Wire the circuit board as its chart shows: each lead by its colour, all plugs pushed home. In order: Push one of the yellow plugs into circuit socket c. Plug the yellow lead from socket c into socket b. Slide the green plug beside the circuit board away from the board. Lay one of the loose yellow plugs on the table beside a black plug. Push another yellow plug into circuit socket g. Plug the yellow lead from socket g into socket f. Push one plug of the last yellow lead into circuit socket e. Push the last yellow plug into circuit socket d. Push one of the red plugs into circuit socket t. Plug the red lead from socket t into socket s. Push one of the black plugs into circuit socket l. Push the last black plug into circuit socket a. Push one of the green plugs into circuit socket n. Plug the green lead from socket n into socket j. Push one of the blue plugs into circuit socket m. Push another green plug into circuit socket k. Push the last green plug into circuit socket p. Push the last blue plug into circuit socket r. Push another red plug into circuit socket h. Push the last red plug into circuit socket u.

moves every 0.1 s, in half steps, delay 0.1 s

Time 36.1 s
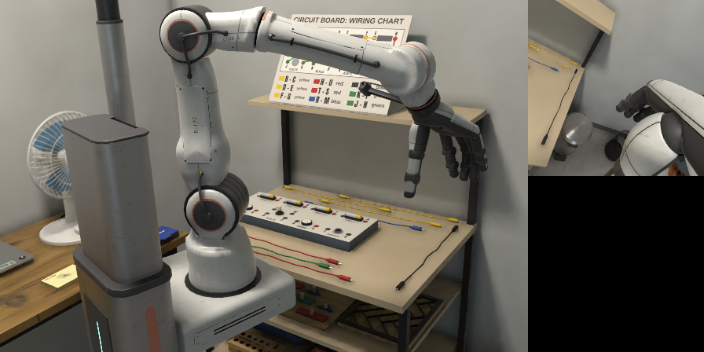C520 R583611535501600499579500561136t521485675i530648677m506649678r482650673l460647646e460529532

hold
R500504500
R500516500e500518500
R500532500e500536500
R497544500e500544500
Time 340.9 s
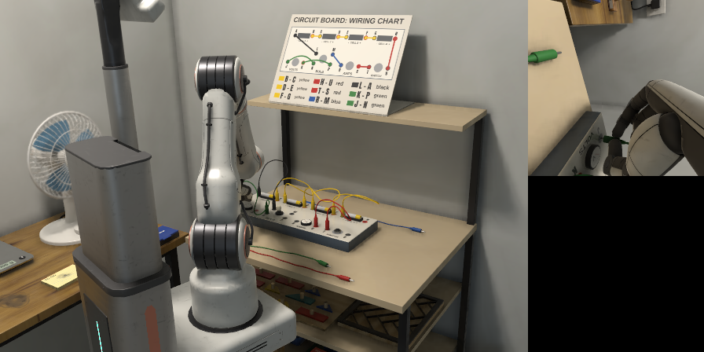C520 R469678690533570563412500547000t524552655i526578657m510564589r486561580l468560572e470557564

R500504497
R501506496t502515493i503486491m500499501l501499501
R501506496t503520489i504480487
Rt503516493i503485491
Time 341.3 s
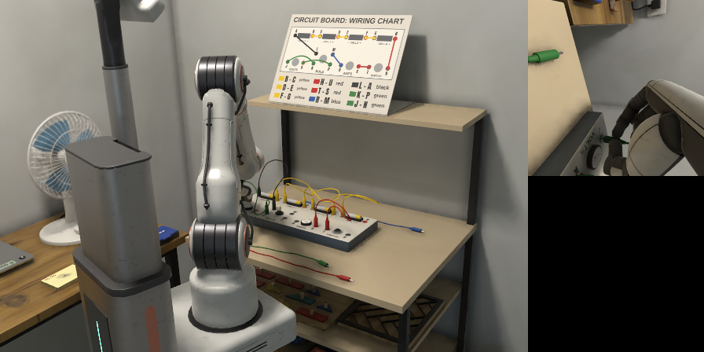C520 R469679690533570563412500547000t524552654i527578657m510563590r486561580l469559573e470557564

R501502498t501505498i500494497m500501499l500501500
R501498498502500501500t500499500i499500500
R506492502505500510500t500498500i499501500
R510486506510500516500t500497500i500503500
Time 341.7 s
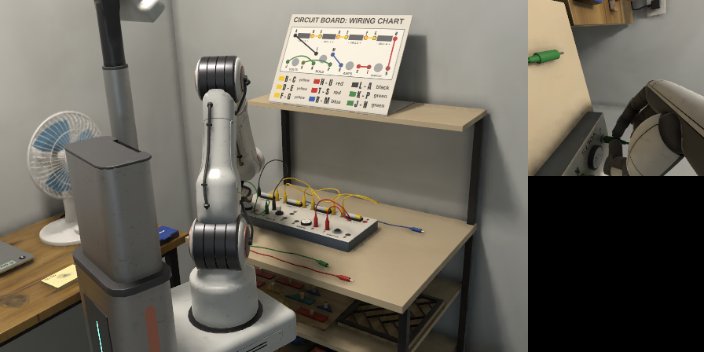C520 R470678690530570564412495547000t524551655i526579658m510564589r486561580l468560572e471558564

R509488505510500519500t500497500i500503500
R506494502508500515500t500496500i500503500
R503498500505500510500t500498500
Rt500501500
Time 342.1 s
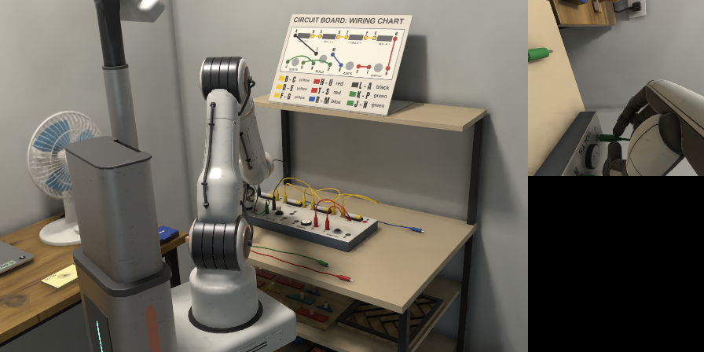C520 R470677691524570568413485546005t524547655i526583658m510564589r486561580l468560572e473558566

hold
Rt501505500i500496499m499497516r500496514l502496512
Rt501506500i501494499
Ri500494499
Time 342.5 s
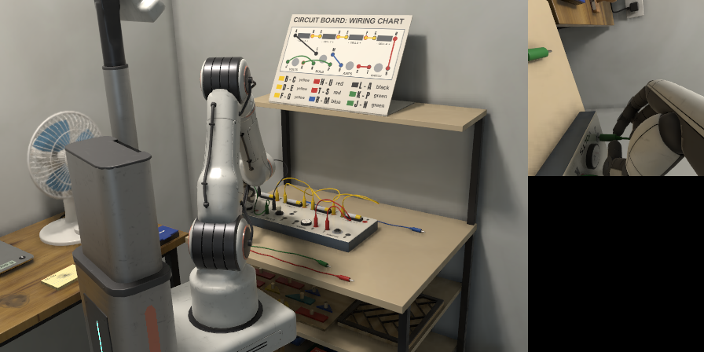C520 R470677691523570568413484546000t524551655i526581657m509561602r486557591l470556582e473558566

Rt501503498i501496497
Rt501512494i502488493m500501497r500500497l500500498
Rt503519490i504481489m500500495r500500496l501500496
Rt503521489i504479488r500500496
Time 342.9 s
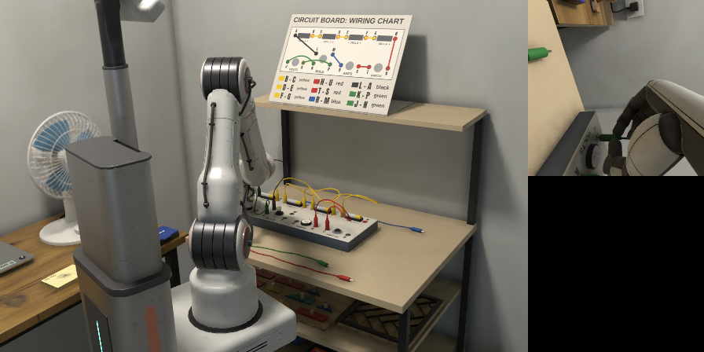C520 R470677691523570568413484546000t524553654i526579656m509562601r486557591l470556582e473558566

R500502497m500500495r500500496l501501496
R500508497t503519490i504482490m500500496r500500496l501501496
R500512497t502515492i503485492m500500496r500501496
R501516498t503517491i503484491m500500496r500501496l500501497
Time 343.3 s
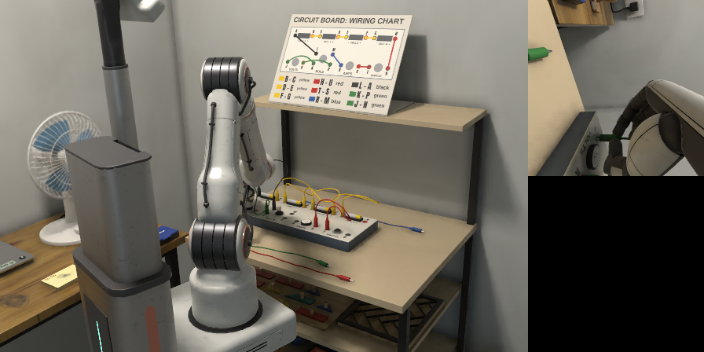C520 R470678691523570568413484546000t524553654i526578656m509562596r486557586l470557577e473559567

R501518498t504519490i504482490m500500496r500501496l500501497
R501516498t504520489i503481488m500500496r500501496l500501497
R503516497i504481489m500501497l500501497
R503518497m500501497r499502498
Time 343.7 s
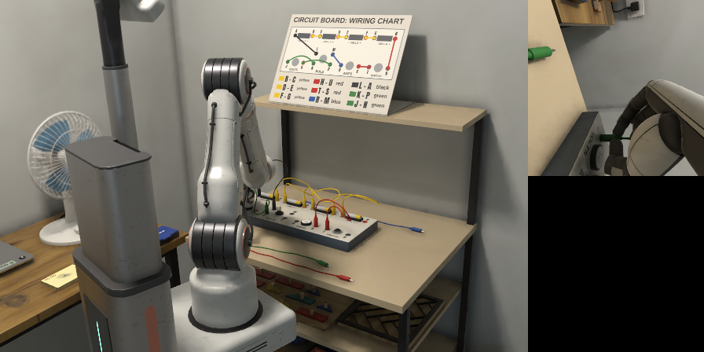C520 R470679691523569568413484546000t523553654i526578656m509562591r486559581l469559573e474559568

Rm500502498r499502498l500501499
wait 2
R503508497t502510495i502490495
R503498497t501500500i500499500m500499500r500499500
R503496497t500499500i500501500
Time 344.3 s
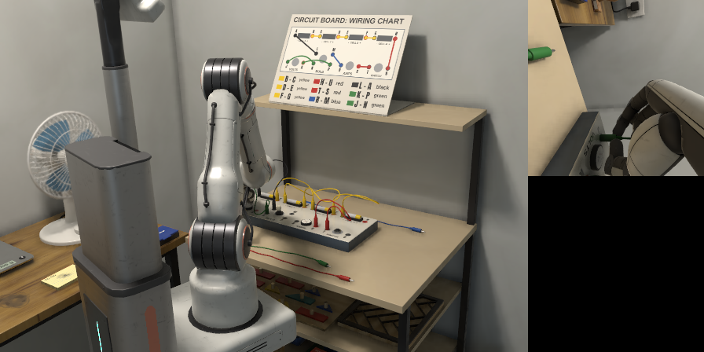C520 R470679691523570568413484547000t523552654i526579656m509564589r486560580l469559572e473559567

R501494496501500498500t500498500i500501500
R499484492t500498499i500501499r500501500
R496472486t500497499i500502499
R493458478t500496500i499506500m500499506r500500504l501497503
